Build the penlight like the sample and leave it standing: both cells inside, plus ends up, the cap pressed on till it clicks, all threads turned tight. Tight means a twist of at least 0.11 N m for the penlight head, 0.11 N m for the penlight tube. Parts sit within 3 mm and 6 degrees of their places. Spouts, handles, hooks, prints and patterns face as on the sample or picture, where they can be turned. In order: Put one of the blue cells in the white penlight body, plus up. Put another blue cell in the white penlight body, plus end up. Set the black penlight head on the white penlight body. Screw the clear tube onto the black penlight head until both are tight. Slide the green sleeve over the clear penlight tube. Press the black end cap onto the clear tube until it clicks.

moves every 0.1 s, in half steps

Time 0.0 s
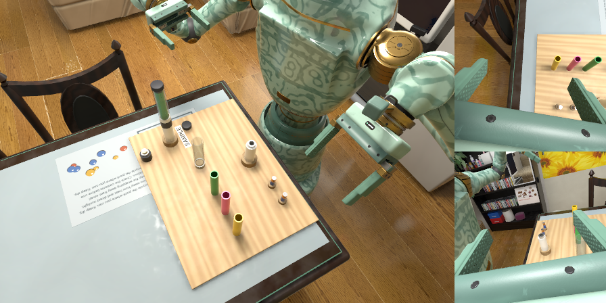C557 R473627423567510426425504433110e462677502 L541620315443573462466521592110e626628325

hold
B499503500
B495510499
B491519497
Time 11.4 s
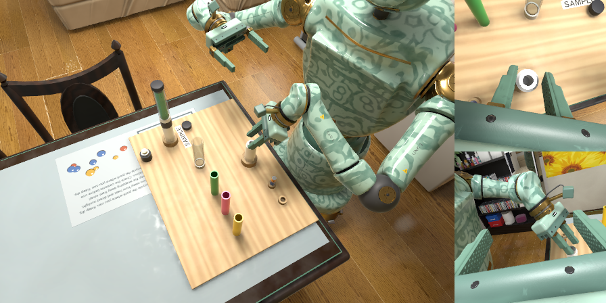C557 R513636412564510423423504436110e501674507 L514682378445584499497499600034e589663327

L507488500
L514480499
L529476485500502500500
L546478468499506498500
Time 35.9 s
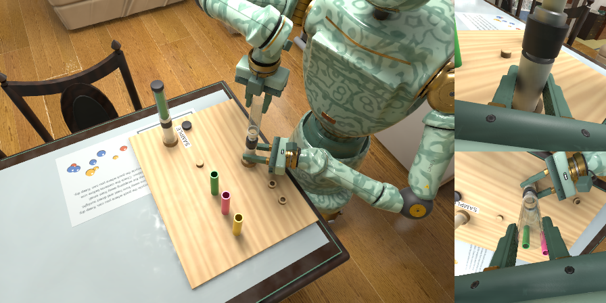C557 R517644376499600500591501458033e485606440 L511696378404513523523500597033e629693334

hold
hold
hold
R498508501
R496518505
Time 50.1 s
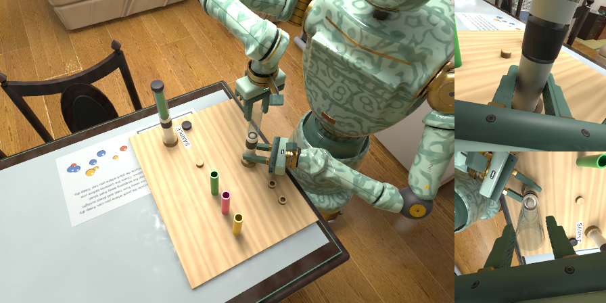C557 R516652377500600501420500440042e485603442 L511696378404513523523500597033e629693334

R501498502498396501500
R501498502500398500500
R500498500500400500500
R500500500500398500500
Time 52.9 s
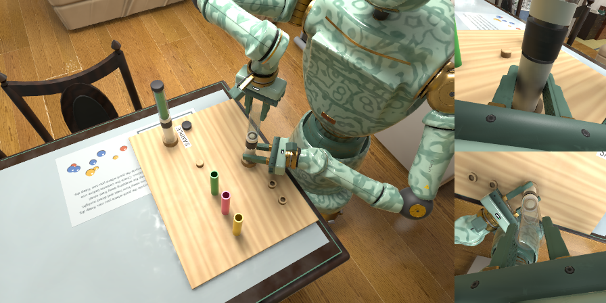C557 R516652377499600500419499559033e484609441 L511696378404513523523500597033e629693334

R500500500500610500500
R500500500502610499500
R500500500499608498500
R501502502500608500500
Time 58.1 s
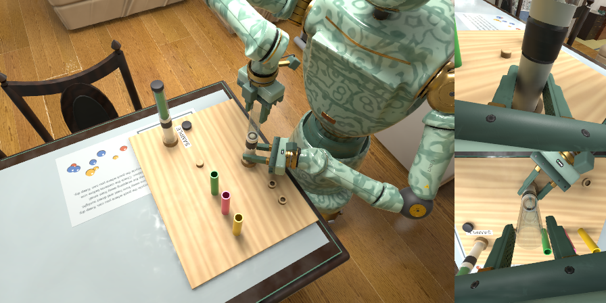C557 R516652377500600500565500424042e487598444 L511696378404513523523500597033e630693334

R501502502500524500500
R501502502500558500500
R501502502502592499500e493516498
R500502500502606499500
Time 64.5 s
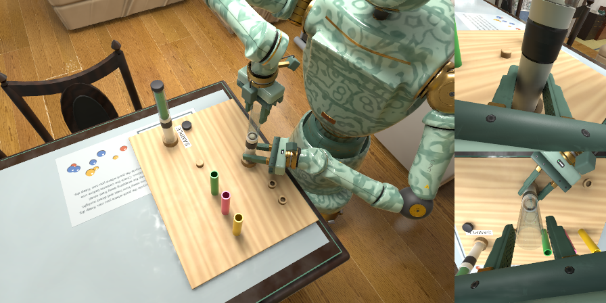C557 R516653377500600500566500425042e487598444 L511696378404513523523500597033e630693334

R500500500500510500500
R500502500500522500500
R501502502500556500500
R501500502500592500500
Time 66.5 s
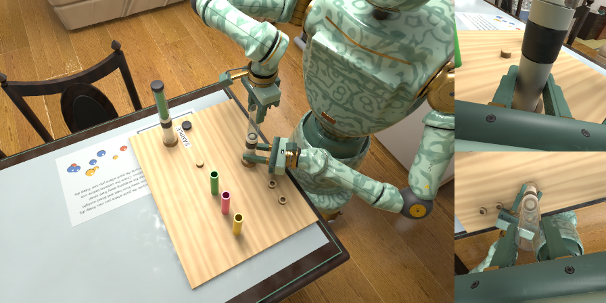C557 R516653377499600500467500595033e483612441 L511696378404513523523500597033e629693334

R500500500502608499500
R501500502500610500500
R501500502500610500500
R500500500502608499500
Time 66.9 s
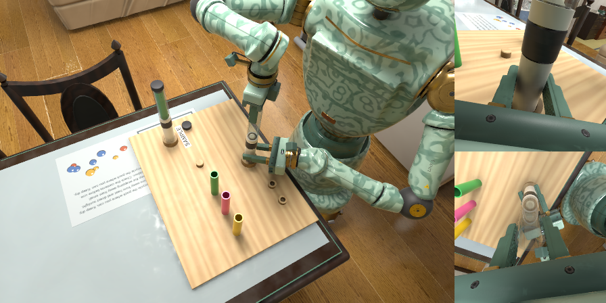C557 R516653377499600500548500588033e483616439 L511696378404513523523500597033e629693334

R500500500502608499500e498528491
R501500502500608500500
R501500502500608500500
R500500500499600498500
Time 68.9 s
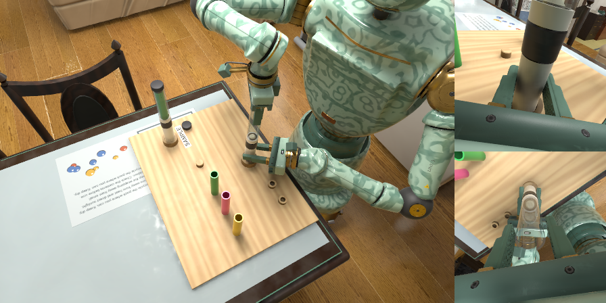C557 R516653377500600501483499599042e483613440 L511696378404513523523500597033e630693334

R501498502498398501500
R501498502498398501500
R500498500500398500500
R500498500500398500500
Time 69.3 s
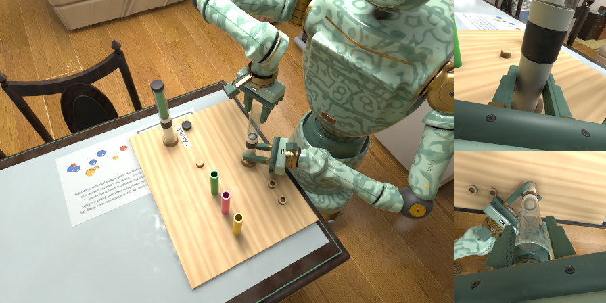C557 R516653377500600500419499558042e484608441 L511696378404513523523500597033e630693334

R500498500500398500500
R501498502500398500500
R503500500500398500500
R502500499499398498500
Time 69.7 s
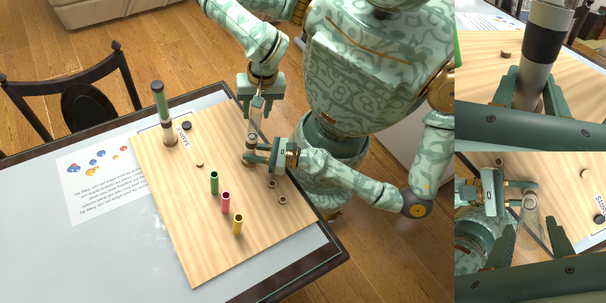C557 R516653377500600501401500485042e485605442 L511696378404513523523500597033e630693334

R500498500499398498500
R500498500498398501500
R501498502498398501500
R501498502500398500500
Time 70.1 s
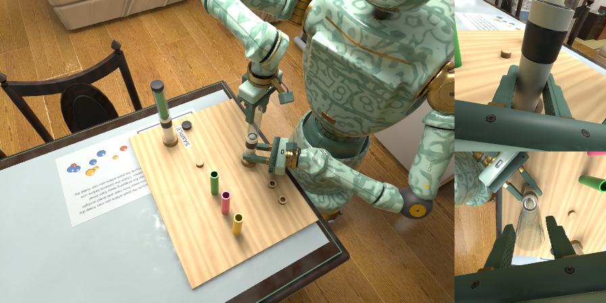C557 R516653377500600500441500419042e486602443 L511696378404513523523500597033e630693334

R501500502500398500500
R500498500500398500500
R500498500500398500500
R500500500498398501500
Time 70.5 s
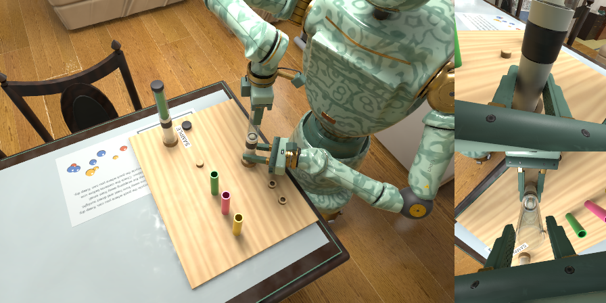C557 R516653377500600500514500401042e486600443 L511696378404513523523500597033e630693334

R501500502498398501500
R501498502500404500500
R500498500500440500500
hold
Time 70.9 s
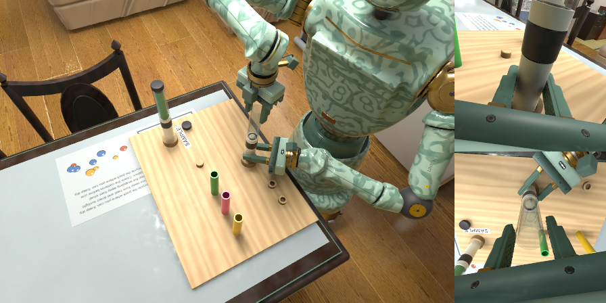C557 R516653377500600500571500430042e487598444 L511696378404513523523500597033e630693334

hold
hold
R501500502500508500487
R501502502500524500500
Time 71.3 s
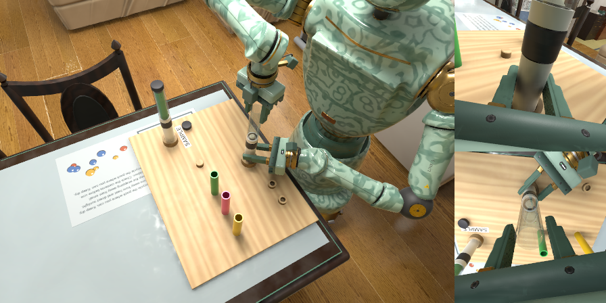C557 R516653377500600500571500430041e487598444 L511696378404513523523500597033e630693334

R500502500500558500500
R500502500502592499500
R500502500502608499500
R501502502500610500500
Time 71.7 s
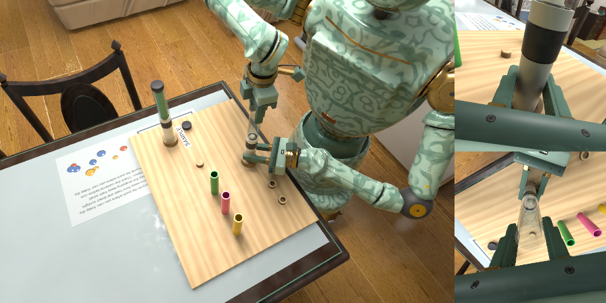C557 R516653377500600500517500402033e486600444 L511696378404513523523500597033e630693334

R501502502500610500500e494516495
R500502500502612499500
R500502500502610499500
R501502502500610500500
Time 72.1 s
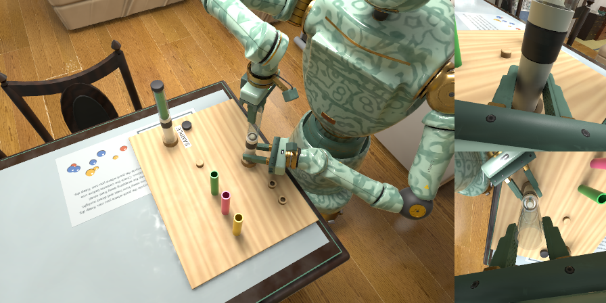C557 R516653377500600500439500421033e485602443 L511696378404513523523499597033e629694334

R501502502500610500500
R500502500500610497500
R500502500502610499500
R501502502500610500500
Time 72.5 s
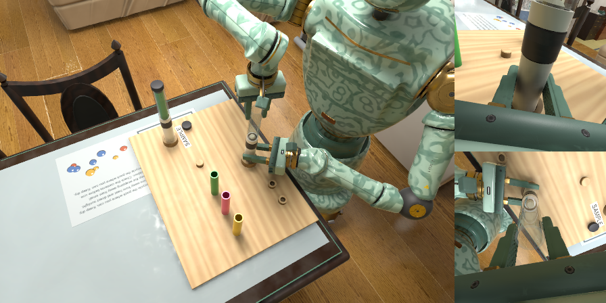C557 R516653377500600500400500492033e485605442 L511696378404513523523500597033e629693333

R501502502500610500500
R500502500500610500500e494526495
R500502500502610499500
R500502500499610498500
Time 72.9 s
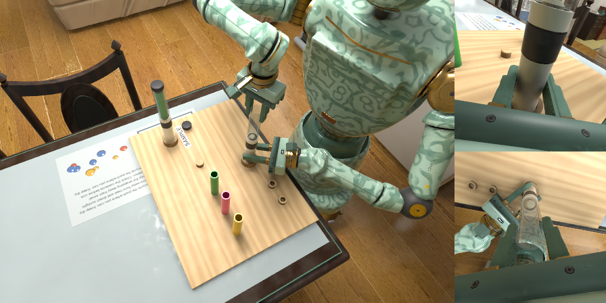C557 R516653377500600500427499569033e484609441 L511696378404513523523500597033e630693334

R501502502500610500500
R500502500500610500500
R500502500500610500500
R500502500500610500500
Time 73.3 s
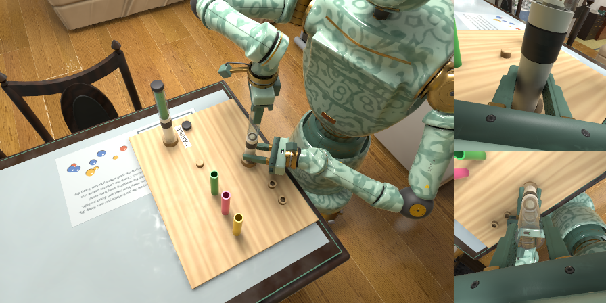C557 R516653377499600500502500600033e483613440 L511696378404513523523500597033e629693334

R500502500500610500500
R500502500500610500500
R500502500499610498500
R498502501499610498500
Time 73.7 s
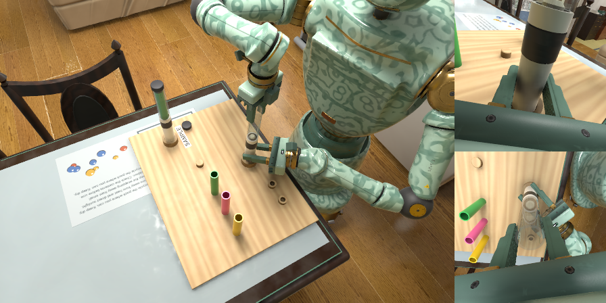C557 R517653377499600500575500566033e483618439 L511696378404513523523500597033e630693334

R500502500500610500500
R500502500500602500500
R500502500500564500500
hold
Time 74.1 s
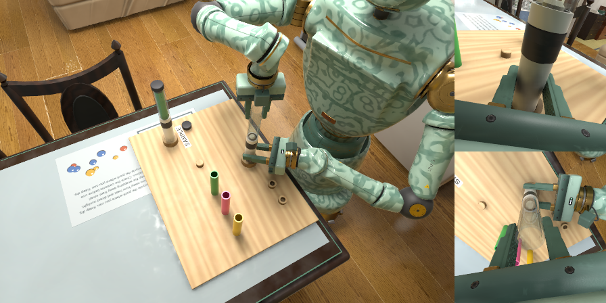C557 R516653377500600501600500503033e483622437 L511696378404513523523500597033e629693334

hold
hold
R500502500500492500510
R500502500500476500509
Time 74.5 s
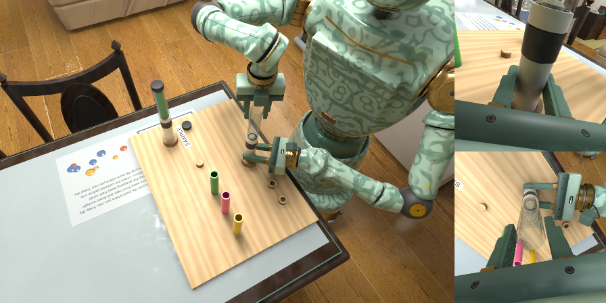C557 R516654377500600501600500504043e483622437 L511696378404513523523500597033e630693334

R501500502498444501500
R501498502497412500500
R500498500499398498500e499484506
R500498500500398500500
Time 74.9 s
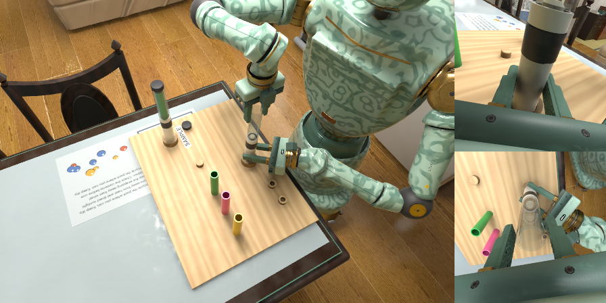C557 R516654377500600500581500558042e483619439 L511696378404513523523500597033e629693334

R500498500498398501500
R501498502498396501500
R501500502500396500500
R500498500500396500500
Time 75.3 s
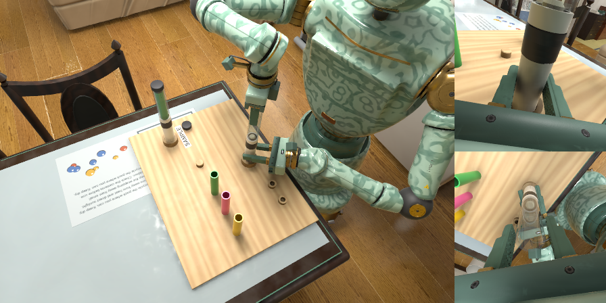C557 R516654377500600500516500599042e483614440 L511696378404513523523500597033e629693334

R500498500500398500500
R501498502498398501500
R501500502498396501500
R500498500500396500500
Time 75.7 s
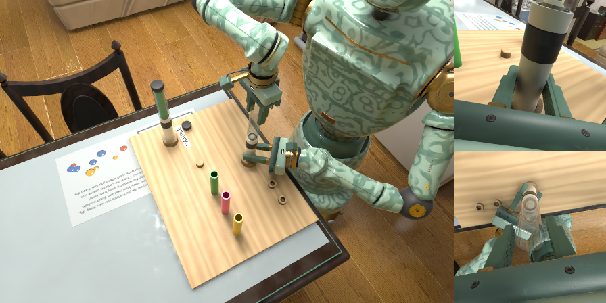C557 R516654377500600500441500581042e484609441 L511696378404513523523500597033e629693334

R502498499500398500500
R502498499500396500500
R501498502498396501500
R501498502499398498500
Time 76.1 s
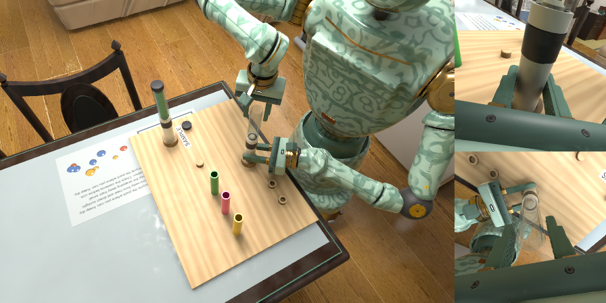C557 R516654377499600500401499515042e485606442 L511696378404513523523500597033e629693334

R500500500500398500500
R500500500498396501500
R501498502500396500500
R501498502500396500500
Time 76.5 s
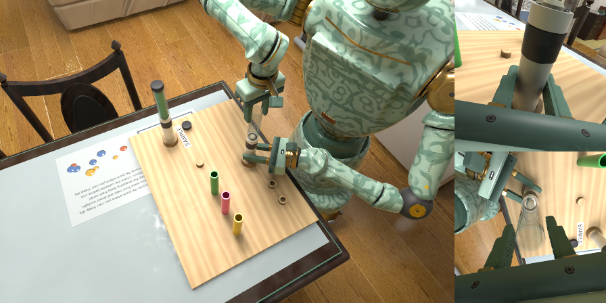C557 R516654377500600500420500440042e485603443 L511696378404513523523500597033e629693334

R500498500500398500500
R500500500500398500500
R500498500500396500500
R501498502500396500500
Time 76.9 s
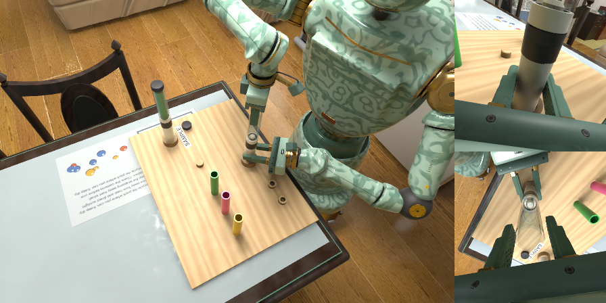C557 R516654377500600501486501401042e486600443 L511696378404513523523500597033e629693334

R500498500498396501500
R501500502500396500500
R501500502500398500500
R502498499500398500500
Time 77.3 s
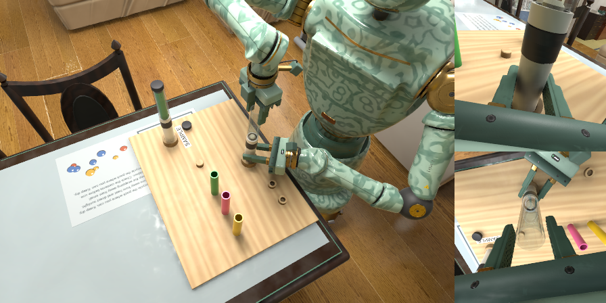C557 R516654377500600500560500420042e487599444 L511696378404513523523500597033e629693334

R500498500500396500500
R501498502500404500500
R501500502500440500500
hold
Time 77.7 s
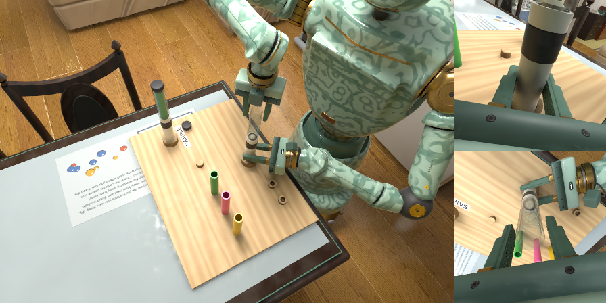C557 R516653377500600500595500470042e487597444 L511696378404513523523500597033e629693334

hold
R500498500
R500498500500502500486
R500500500500508500500
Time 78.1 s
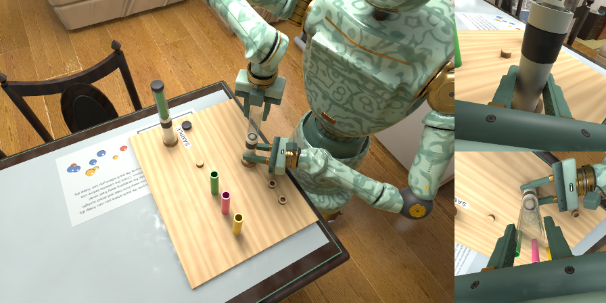C557 R516654377500600501596500473033e487597444 L511696378404513523523500597033e629693334

R501502502500522500500
R501502502500556500500
R500502500500588500494
R500502500500600500500
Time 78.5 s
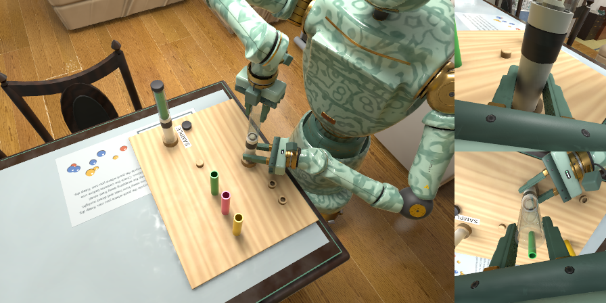C557 R516654377500600500579500438033e487598444 L511696378404513523523500597033e629694334

R500502500500604500500
R501502502500604500500e493516498
R501502502500604500500
R500502500500604500500
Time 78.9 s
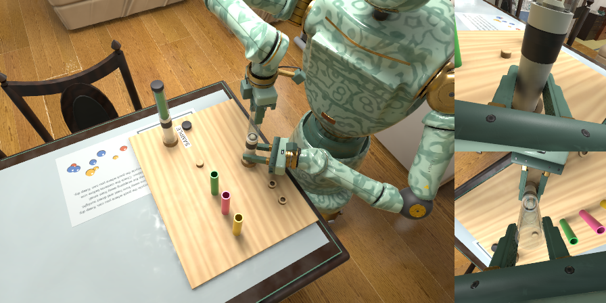C557 R516654377500600500512500401033e486600443 L511696378404513523523500597033e630694334

R500502500500604500500
R501502502500604500500
R501502502500604500500
R500502500502604499500
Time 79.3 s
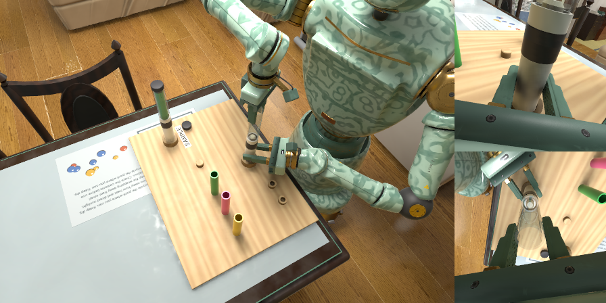C557 R516654377499600500439500421033e485602443 L511696378404513523523500597033e630694334

R500502500502606499500
R501502502500604500500
R501502502500604500500
R501502502499604498500
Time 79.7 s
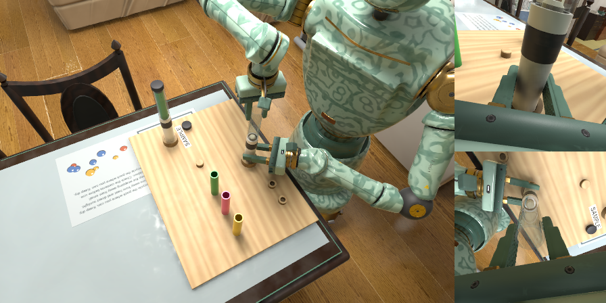C557 R516654377499600500401499488033e485605442 L511696378404513523523500597033e630694334

R500502500499604498500
R500502500502604499500
R500502500502604499500
R501502502500604500500e495524494
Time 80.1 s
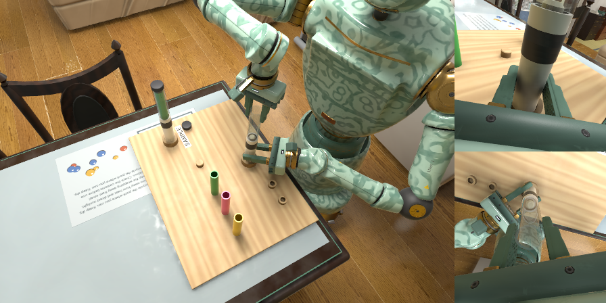C557 R516654377499600500421499562033e484608441 L511696378404513523523499597033e629693333

R501502502500604500500
R500502500499606498500
R500502500500602497500
R500502500500582497500
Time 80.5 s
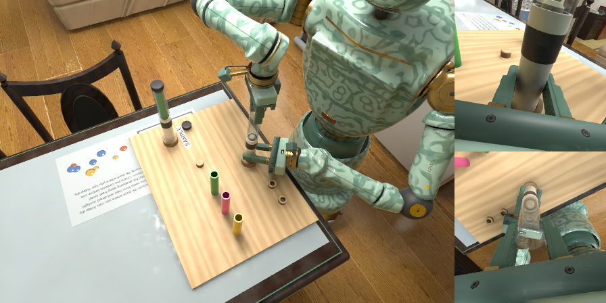C557 R516654377500600500487500599033e483612440 L511696378404513523523500597033e629693333

R500502500500564500500
R500502500500556500500
R498502501500554500500
R498502501500554500500
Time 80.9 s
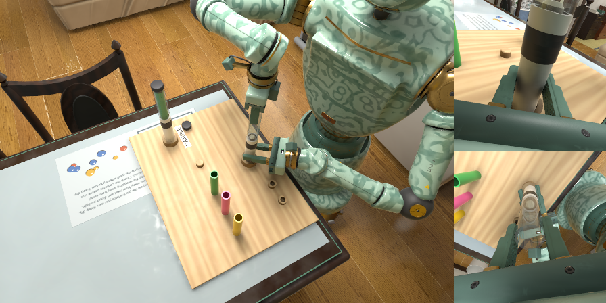C557 R516654377500600500531500595033e483614440 L511696378404513524524500597033e629693333

R501502502500550500500
R501502502500532500500
hold
R500502500500504500500
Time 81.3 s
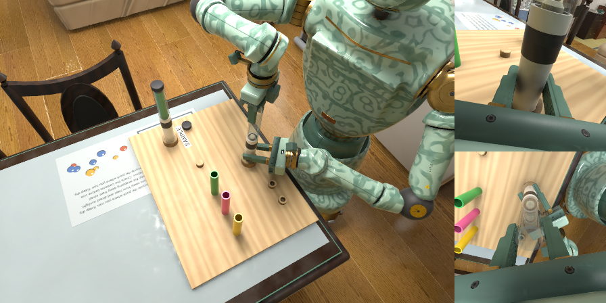C557 R516654377500600500552500586033e483616440 L511696378404513524524500597032e629693333

L500500500500498500490
R500502500500502500525 L500500500500498500524
hold
hold
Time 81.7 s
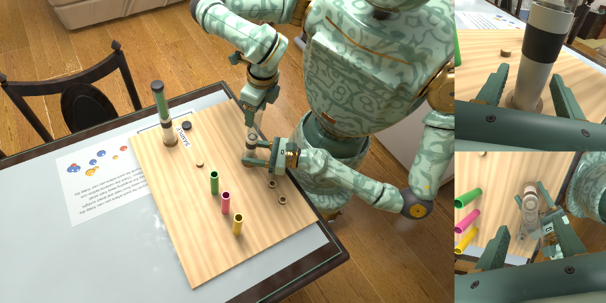C557 R516654377500600500553500585058e483616439 L511697378404513523523500597056e629693333

hold
R501496502 L503496500
R501486502 L513496498
R498474501500498500500 L527496492
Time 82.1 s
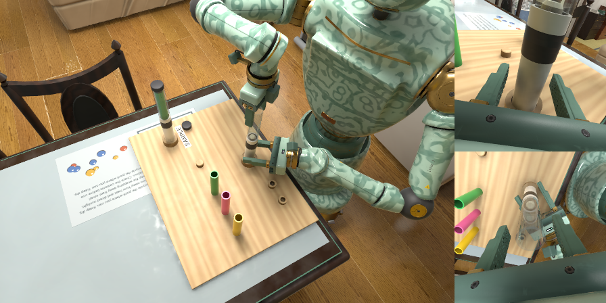C557 R516653377500600500553500585058e483615440 L512696378404513523523500597056e631693333

R489462508496488501500 L549492485499500498500
R473460518492474503500 L565488476498500494500
R451494532488458507500 L554478452495500484500
R436534541483444511500 L531466429494500472500
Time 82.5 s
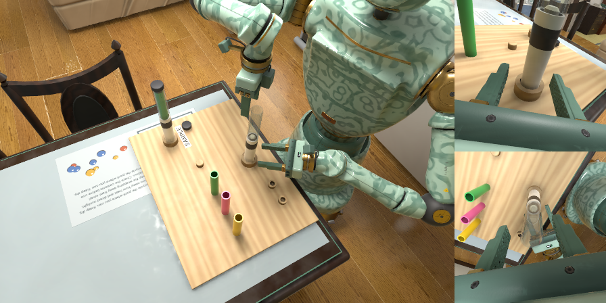C557 R510648381498600494535506593058e481612448 L524693371405519522523500597056e640685324

R427558543481438512500 L495454424493500468500
R428562544484436515500 L467446430492502466500e442376424
R430564543485436519500 L448446439490502467500e424378443
R433564541483438521500 L437448447490500467500e414382463
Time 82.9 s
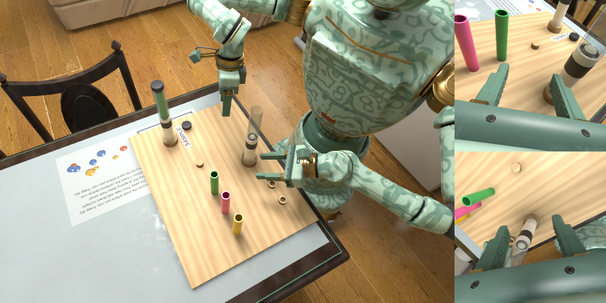C557 R494661390494598479486520597058e476622470 L518683356412543522524501597056e629659308

R434566542484440522500 L428454452492500466500
R434566542485440526500 L421458459493500468500
R436568541486440528500 L415472471493500468500
R437568540487440530500 L414488483493502468500
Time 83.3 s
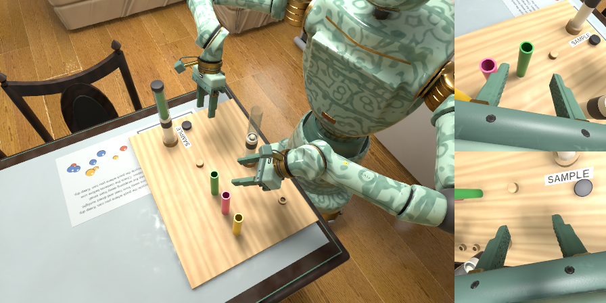C557 R480676399490593464441524577058e479631491 L501675348426565519525500597056e608637307

R439570539487442532500 L424514500493502470500
R439570536488444534500 L440534513493500475500
R445566534490448533500 L462538516494500482500
R455562529491454532500 L485530514496500488500
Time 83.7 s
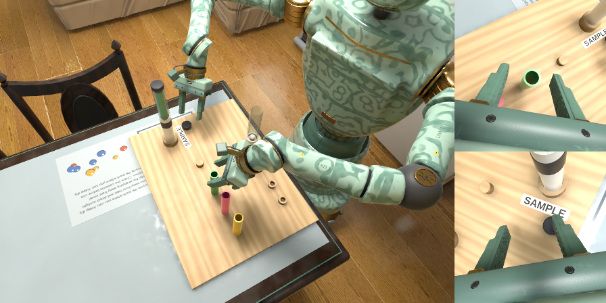C557 R467692407487586451410511543058e485636505 L487680349440578516527500596056e589633317

R471546517492468526500 L499516508
R484530509495482516500
R495514504498492507500 L501500502
hold
